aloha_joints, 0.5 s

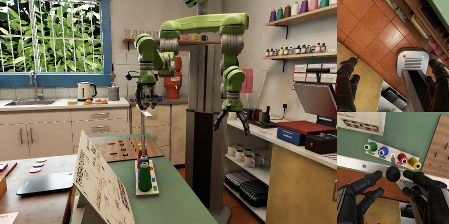R joints -18 31 61 16 129 136 -92, 611 -24 334, 0 0 -100, -51 -86 -1, 37, tips 19 -27 147, 18 27 147, -18 27 147, -18 -26 147. L joints 18 -39 64 90 64 -152 136, 358 288 207, 0 0 -100, 0 -100 0, 126, tips 18 74 147, 18 -74 147, -18 -74 147, -18 74 147. Torso joints 847. Base. Camera 1414 523 484, -86 -47 -18, -48 88 1
[0.316, -0.684, 1.118, 1.564, 1.111, -2.657, 2.366, 1.00, 0.018, 0.074, 0.147, 0.018, -0.074, 0.147, -0.018, -0.074, 0.147, -0.018, 0.074, 0.147, -0.315, 0.534, 1.066, 0.275, 2.248, 2.382, -1.613, 0.30, 0.019, -0.027, 0.147, 0.018, 0.027, 0.147, -0.018, 0.027, 0.147, -0.018, -0.026, 0.147, 0.847, 0.000, 0.000, 0.000]

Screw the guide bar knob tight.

[0.315, -0.687, 1.127, 1.561, 1.116, -2.663, 2.371, 1.00, 0.018, 0.074, 0.147, 0.018, -0.074, 0.147, -0.018, -0.074, 0.147, -0.018, 0.074, 0.147, -0.297, 0.506, 1.101, 0.277, 2.232, 2.407, -2.295, 0.30, 0.019, -0.026, 0.147, 0.018, 0.027, 0.147, -0.018, 0.027, 0.147, -0.018, -0.026, 0.147, 0.846, 0.000, 0.000, 0.000]
